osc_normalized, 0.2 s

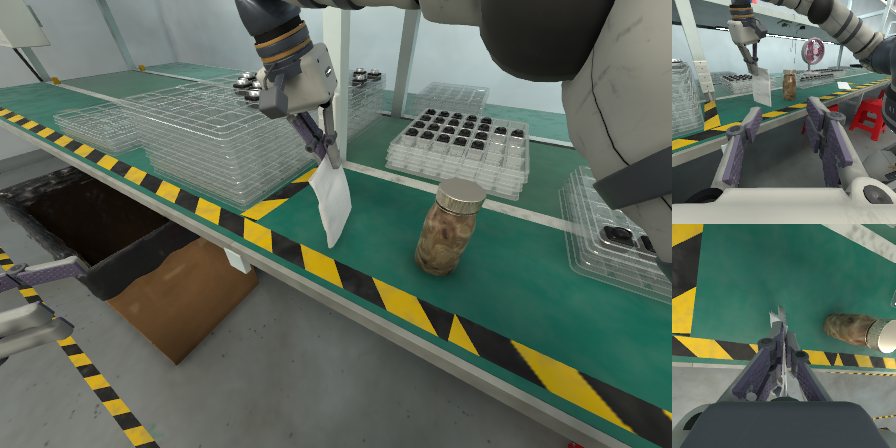R 529 -102 164, 3 -34 -94, -53 -80 27, 2. L 367 217 136, 15 -99 0, -99 -15 0, 56. Camera 166 -20 346, 73 -18 -65, -24 -97 0

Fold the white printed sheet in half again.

[0.059, 0.006, -0.018, -0.104, 0.023, 0.209, 1.00, 0.000, 0.000, 0.000, 0.000, 0.000, 0.000, 0.06]
